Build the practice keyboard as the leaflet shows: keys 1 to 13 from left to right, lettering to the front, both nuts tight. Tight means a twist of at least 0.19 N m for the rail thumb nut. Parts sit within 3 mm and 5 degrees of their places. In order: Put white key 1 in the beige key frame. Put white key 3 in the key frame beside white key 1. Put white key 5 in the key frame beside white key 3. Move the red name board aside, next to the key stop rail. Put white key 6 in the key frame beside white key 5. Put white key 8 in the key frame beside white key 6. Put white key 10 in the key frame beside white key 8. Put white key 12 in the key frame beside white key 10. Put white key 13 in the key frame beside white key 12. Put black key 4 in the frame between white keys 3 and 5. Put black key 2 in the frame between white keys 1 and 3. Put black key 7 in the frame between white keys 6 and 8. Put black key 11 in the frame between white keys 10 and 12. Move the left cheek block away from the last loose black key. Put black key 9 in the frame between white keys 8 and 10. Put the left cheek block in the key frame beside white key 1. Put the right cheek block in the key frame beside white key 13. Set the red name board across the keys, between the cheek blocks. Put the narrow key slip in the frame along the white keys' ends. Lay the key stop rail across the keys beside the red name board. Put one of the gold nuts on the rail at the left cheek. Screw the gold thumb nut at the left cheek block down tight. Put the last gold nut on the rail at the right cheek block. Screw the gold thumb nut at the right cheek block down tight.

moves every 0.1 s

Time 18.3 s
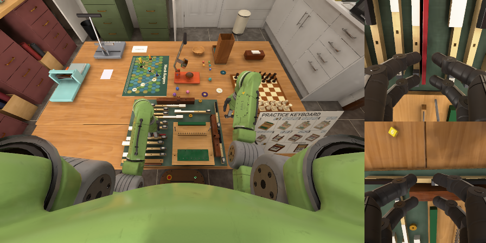C563 R566657342500600500500500400020t518482646i518518647m482518647r482482647e551607267 L456671317500600500500500600017t518517646i518484646m482484646r482516646e447624242 E500563

L500500499t500502500i500496500r500504500
hold
L500505499500501500500t500499500m500501500r500499500
L500513499t500499500i500501500
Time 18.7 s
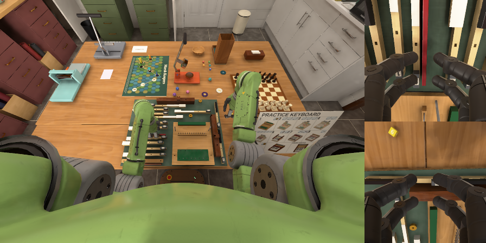C563 R566657342500600500500500400020t518482646i518518647m482518647r482482647e551607267 L455672317500600500500500600020t518518646i518482646m482482647r482518646e447624241 E500563

L500518499
L500518498t500499500
L500516499m500501499r500499500
L499515499t500499500i500501500m500502499
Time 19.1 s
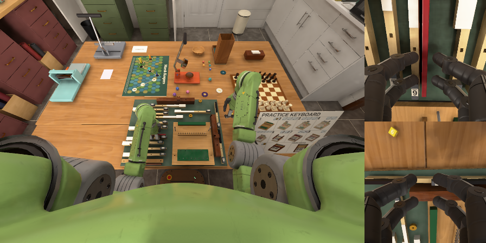C563 R566657342500600500500500400020t518482646i518518647m482518647r482482647e551607267 L456680317500600500501500600018t518517646i518483646m482483646r482517646e447627241 E500563

L499511499m500502500
hold
hold
hold
Lt500496500i500505500m500505500r500496500
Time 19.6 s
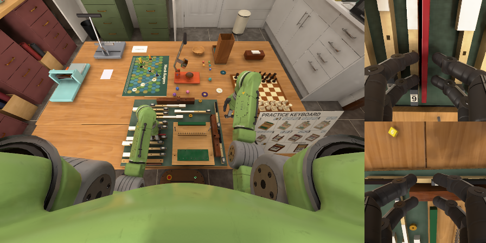C563 R566657342500600500500500400020t518482646i518518647m482518647r482482647e551607267 L455682316500600500501500600016t518516646i518484646m482484647r482517646e447628240 E500563

hold
Lm500505500r500496500
Lt500496500i500505500m500505500r500496500
Lt500496500i500505500m500505500r500496500
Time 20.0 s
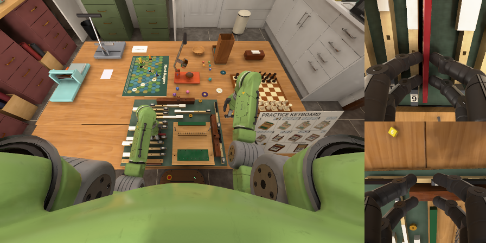C563 R566657342500600500500500400020t518482646i518518647m482518647r482482647e551607267 L455682316500600500501500600007t518512646i518489646m482489647r482512646e447628240 E500563

Li500505500m500503500r500496500
Lt500498499i500505498m500506498r500496499
Lt500492496i500514493m500515493r500487494
Lt500485493i500522488m500523487r500479489
Lt500483492i500523487m500524486r500476487
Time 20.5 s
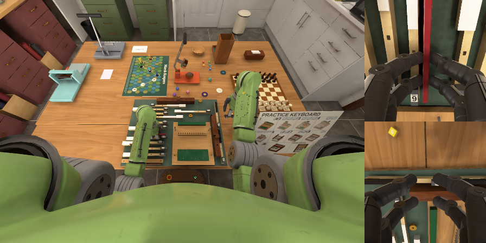C563 R566657342500600500500500400020t518482646i518518647m482518647r482482647e551607267 L455682316500600500501500600003t518510646i518492646m482492647r482511646e447628240 E500563

Lt500484492r500477488
Lm500523487
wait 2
L498494500
L495490501
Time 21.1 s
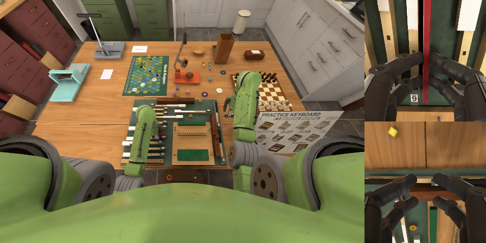C563 R566657342500600500500500400020t518482646i518518647m482518647r482482647e551607267 L455682316500600500501500600002t518510646i518492646m482492646r482510646e447628240 E500563

L490492502
L485497503
L485501503
L488503503
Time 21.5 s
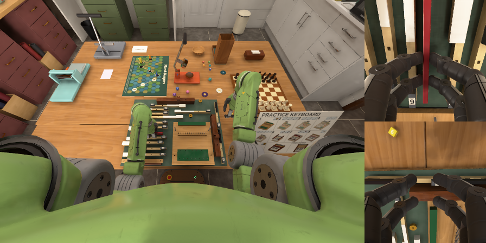C563 R566657342500600500500500400020t518482646i518518647m482518647r482482647e551607267 L451680318500600500501500600002t518510646i518492646m482492646r482510646e447627242 E500563

L494505501
L498506500
L500504499
L500501499
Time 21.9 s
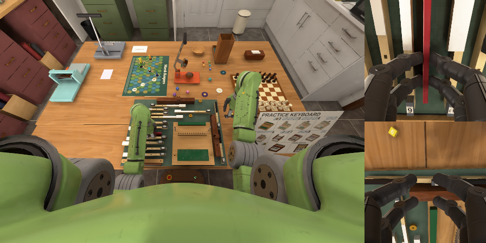C563 R566657342500600500500500400020t518482646i518518647m482518647r482482647e551607267 L448682318500600500501500600002t518510646i518492646m482492646r482510646e447628242 E500563

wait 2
Lt500492497i500512495m500512495r500488495
Lt500499500i500501500m500501500r500499500
Lt500501500i500499500m500499500r500501500
Lt500502500i500499500m500499500r500501500
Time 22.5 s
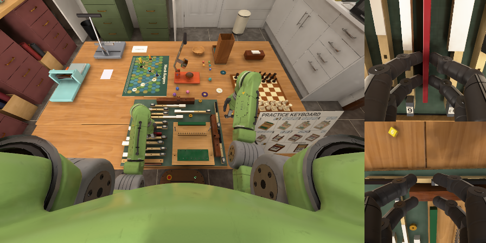C563 R566657342500600500500500400020t518482646i518518647m482518647r482482647e551607267 L449682318500600500501500600005t518511647i518490647m482490647r482512647e447628242 E500563

Lt500502499i500499499m500499499r500502499
Lt500502499i500498499m500498499r500502499
hold
Lr500501500
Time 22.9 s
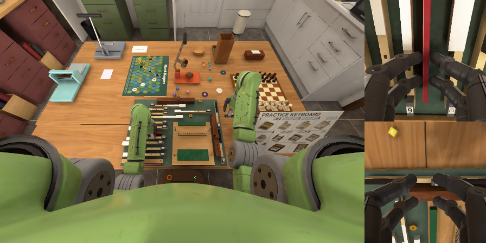C563 R566657342500600500500500400020t518482646i518518647m482518647r482482647e551607267 L449682318500600500501500600009t518513646i518488646m482489646r482514646e447628242 E500563

Lt500501501i500497501m500497501
Lr500501501
hold
Lm500498500
hold
L500494499
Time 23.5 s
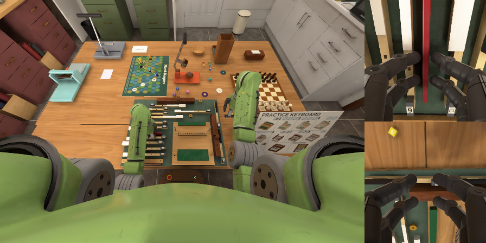C563 R566657342500600500500500400020t518482646i518518647m482518647r482482647e551607267 L449682318500600500501500600013t518514647i518486647m482485647r482515647e447628242 E500563

L500485499
L507477497
L519473495
L531476492
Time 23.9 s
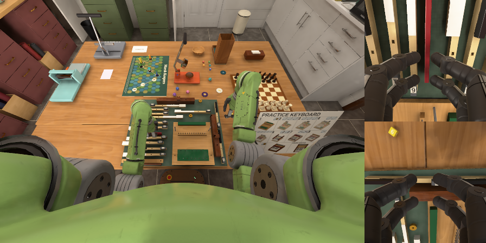C563 R566657342500600500500500400020t518482646i518518647m482518647r482482647e551607267 L454672317500600501501499600013t518514647i518486647m482485647r482515647e447625242 E500563

L541483490
L543490489t500503500i500497500m500497500r500503500
L539494490
L530498493499499499500m500498500
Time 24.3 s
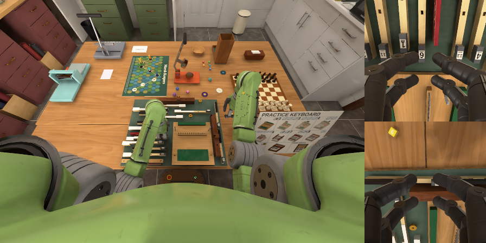C563 R566657342500600500500500400020t518482646i518518647m482518647r482482647e551607268 L469668314499600501501499600017t518517647i518484647m482483647r482517647e447622242 E500563

L521504495
L511506497
L504504498
hold
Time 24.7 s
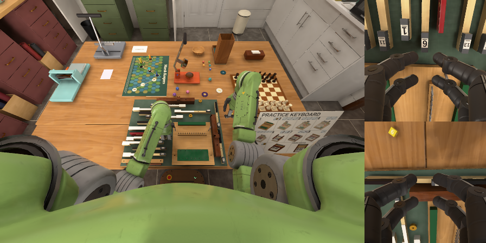C563 R566657342500600500500500400020t518482646i518518647m482518647r482482647e551607267 L474670313500600499500501600019t518517647i518483647m482482647r482518647e447622242 E500563

hold
hold
L500508498501501500500
L499517497
L499520498
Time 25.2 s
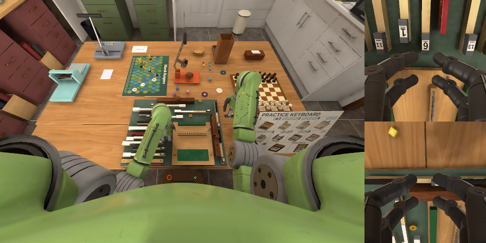C563 R566657342500600500500500400020t518482646i518518647m482518647r482482647e551607267 L474675312500600500501500600019t518517647i518483647m482482647r482518647e447623241 E500563

L499518499
L500515499
L500513499
L500507499
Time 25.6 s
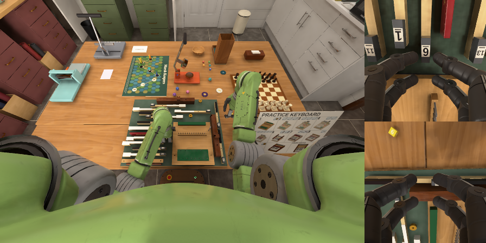C563 R566657342500600500500500400020t518482646i518518647m482518647r482482647e551607267 L474681312500600500501500600019t518517647i518483647m482482647r482518647e446626241 E500563

hold
hold
Lt500497500i500503500m500503500r500497500
Lt500495500i500505500m500505500r500495500
Lt500495500i500505500m500505500r500495500
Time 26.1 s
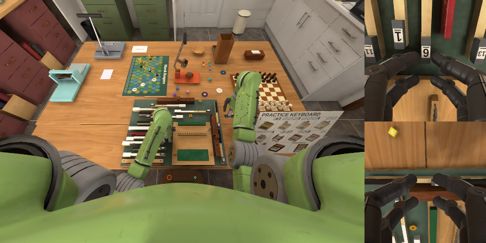C563 R566657342500600500500500400020t518482646i518518647m482518647r482482647e551607267 L474681312500600500501500600012t518514647i518486647m482485647r482515647e446626241 E500563

Lt500495500i500506500m500505500r500495500
L500500499t500497500i500506500m500506500r500495500
Lt500500499i500501500r500495500
Lm500506500r500495500
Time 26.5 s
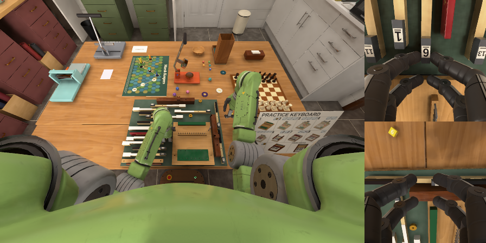C563 R566657342500600500500500400020t518482646i518518647m482518647r482482647e551607268 L474681312500600500501500600010t518513647i518487648m482491647r482510647e446626241 E500563

Li500500499m500505500r500495500
Lt500496499i500508497m500505498r500495498
Lt500487495i500521491m500517491r500483491
Lt500479490i500532483m500527482r500473483
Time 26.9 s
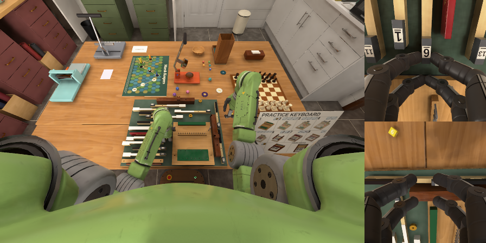C563 R566657342500600500500500400020t518482646i518518647m482518647r482482647e551607267 L474681312500600500501500600007t518513646i518489647m482494646r482506646e446626241 E500563

Lt500477488i500534480m500530480r500470480
Lt500476487
hold
hold
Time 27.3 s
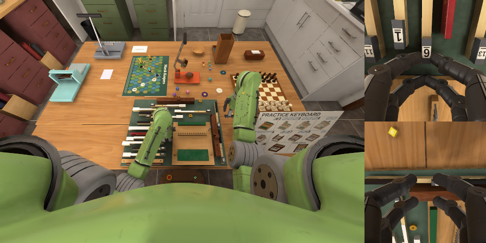C563 R566657342500600500500500400020t518482646i518518647m482518647r482482647e551607267 L474681312500600500501500600005t518512646i518490646m482496645r482505645e446626241 E500563

L500490499
L500480499
L499475500
L499476501
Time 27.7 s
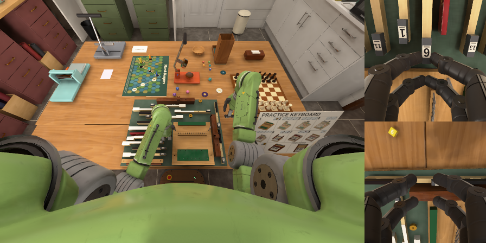C563 R566657342500600500500500400020t518482646i518518647m482518647r482482647e551607267 L474674312500600501501499600005t518512646i518490646m482496645r482505645e447624241 E500563

L500486504
L500499505
L500508504
L500510501
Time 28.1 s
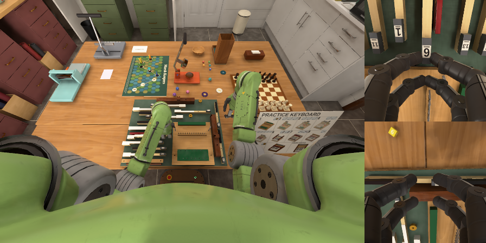C563 R566657342500600500500500400020t518482646i518518647m482518647r482482647e551607267 L475674314500600500501500600005t518512646i518490646m482496645r482505645e447623243 E500563

L500510499
L499509499
L500510499
L500510499
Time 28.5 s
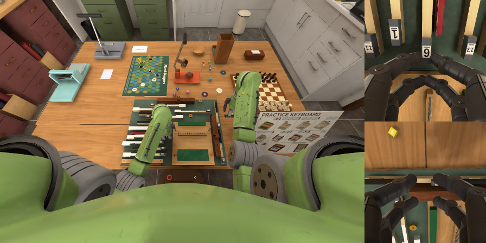C563 R566657342500600500500500400020t518482646i518518647m482518647r482482647e551607267 L475678314500600500501500600005t518512646i518490646m482496645r482505645e447625243 E500563

L500510499
L499508499
L499505499
hold
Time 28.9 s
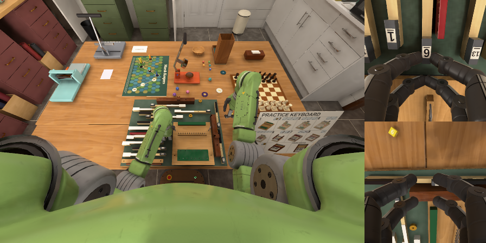C563 R566657342500600500500500400020t518482646i518518647m482518647r482482647e551607267 L474681314500600500501500600005t518512646i518490646m482496645r482505645e447626242 E500563

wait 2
Lt500488495i500518492m500516492r500484492
Lt499500500i500501500m500501500r500499500
Lt500501500i500499500m500499500r500501500
Lt500501500i500499500m500499500r500501500
Lt500502499i500499499m500499499r500501499
Lt500502499i500498499m500498499r500502499
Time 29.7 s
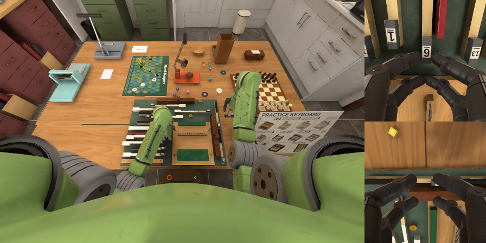C563 R566657342500600500500500400020t518482646i518518647m482518647r482482647e551607267 L474681314500600500501500600011t518515646i518488647m482493646r482508646e447626242 E500563

Lt500504499i500496499m500497499r500503499
Lt500502500i500497500m500497500r500503500
Lt500500501i500497500m500493501r500506501
Lm500493501r500506501
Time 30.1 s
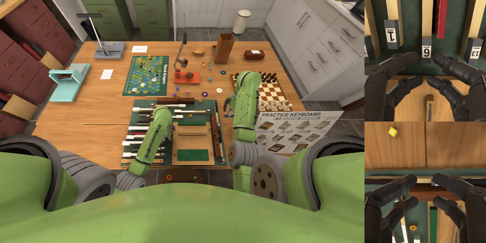C563 R566657342500600500500500400020t518482646i518518647m482518647r482482647e551607267 L474681314500600500501500600017t518517646i518484646m482488646r482512645e447626242 E500563

Lr500505501
Lr500503501
hold
hold
L499491499m500499500r500501500
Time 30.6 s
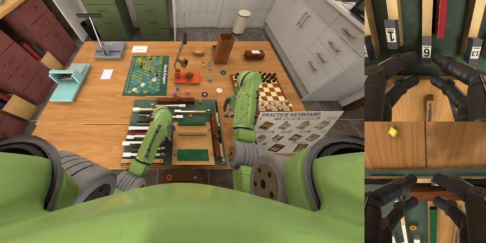C563 R566657342500600500500500400020t518482646i518518647m482518647r482482647e551607267 L474681314500600500501500600017t518516647i518484646m482484646r482516647e447626242 E500563

L497481498
L487477494
L476479489
L465486484
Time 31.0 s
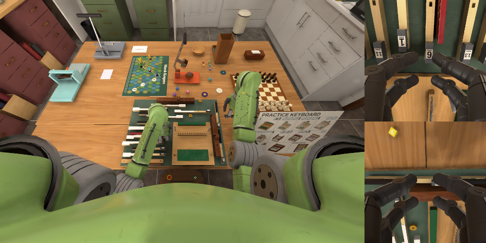C563 R566657342500600500500500400020t518482646i518518647m482518647r482482647e551607267 L469673312500600501501499600017t518516647i518484646m482483646r482517646e446623239 E500563

L460494482t500501500i500499500r500501500
L463500483
L469502486
L478505491
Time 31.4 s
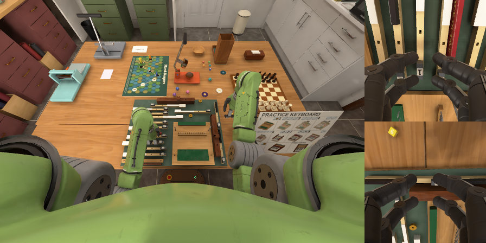C563 R566657342500600500500500400020t518482646i518518647m482518647r482482647e551607268 L455672306501600501501499600018t518517647i518483646m482483646r482517646e446623230 E500563

L487508494
L494506497
hold
hold
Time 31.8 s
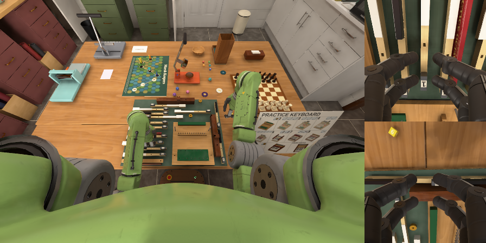C563 R566657342500600500500500400020t518482646i518518647m482518647r482482647e551607268 L451674304500600500501500600018t518517647i518483646m482483646r482518647e447623228 E500563

hold
L500509498
L500517498
L500520498
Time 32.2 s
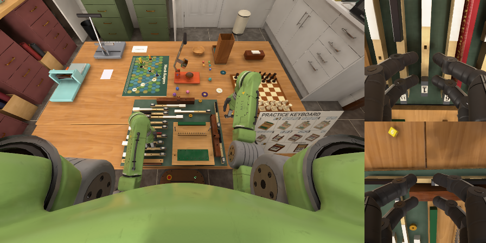C563 R566657342500600500500500400020t518482646i518518647m482518647r482482647e551607268 L451678304500600500501500600018t518517647i518483646m482483646r482518647e446625228 E500563

L500517499
L500515499
L500513499500500500500
hold
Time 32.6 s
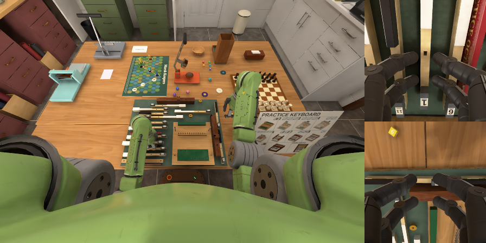C563 R566657342500600500500500400020t518482646i518518647m482518647r482482647e551607268 L451685304500600500501500600018t518517647i518483646m482483646r482518647e446627228 E500563

L500502499
hold
Lt500497500i500502500m500502500r500497500
Lt500495500i500505500m500504500r500495500
Lt500495500
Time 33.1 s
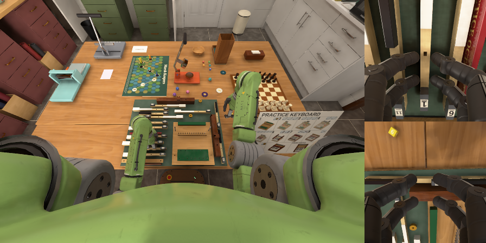C563 R566657342500600500500500400020t518482646i518518647m482518647r482482647e551607268 L451685304500600500501500600013t518514647i518485646m482485646r482515647e446627228 E500563

Lt500495500i500505500m500504500r500495500
Lt501500500i500505500m500504500r500495500
Lt500499500i500501500m500501500r500499500
Lt500493497i500510496m500509496r500491496
Lt500486494i500518491m500518492r500482491
Lt500481491i500525487m500524488r500475487
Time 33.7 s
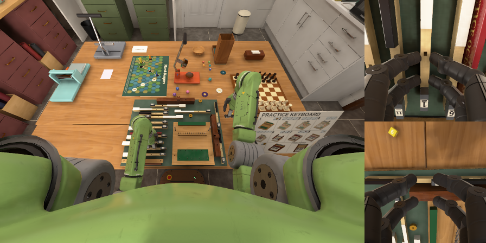C563 R566657342500600500500500400020t518482646i518518647m482518647r482482647e551607268 L451685304500600500501500600007t518511647i518488646m482488646r482511646e446627227 E500563

Lr500477488
Lt500483492
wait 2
L500489499
L500477499
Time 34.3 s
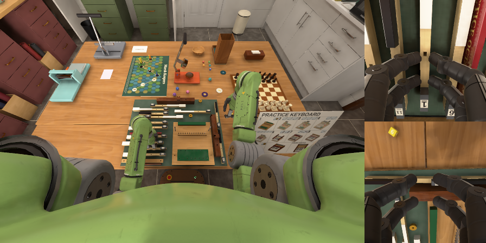C563 R566657342500600500500500400020t518482646i518518647m482518647r482482647e551607268 L451685304500600500501500600007t518511646i518488646m482488646r482511646e446626227 E500563

L500463499e500493504
L501455500
L505451502500499500500
L510453505499495500500
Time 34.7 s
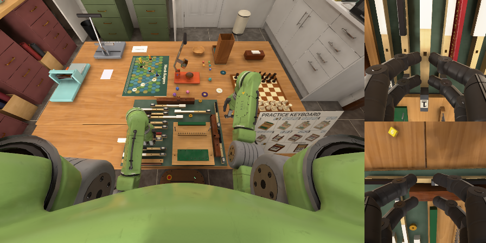C563 R566657342500600500500500400020t518482646i518518647m482518647r482482647e551607268 L452667304500600501500499600007t518511646i518488646m482488646r482511646e446622229 E500563

L516468507499484500500
L520485509500472500500
L524496511500466500500
Re500499500 L529499513500464500500e501495519
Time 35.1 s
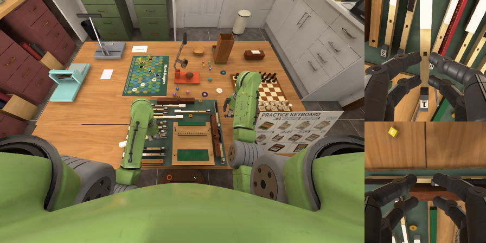C563 R566657342500600500500500400020t518482646i518518647m482518647r482482647e551607268 L460658308499600500467500594007t518511646i518488646m482488646r482511646e446614235 E500563

L531499514500464500500e504497522
L532499514501464499500e506499522
L531499514501464499500e507498522
Re500503501 L531500514500464499500e509497522
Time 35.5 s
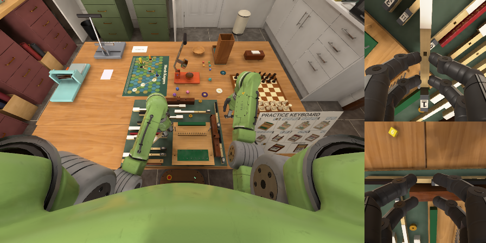C563 R566657342500600500500500400020t518482646i518518647m482518647r482482647e551607267 L473659315499600499424500565007t518511646i518488646m482488646r482511646e448614245 E500563

L531499514500465499500e511498523
L530499513501465500500e511497521
L523499511501465500500e510497516
L517501508501467499500e507498512
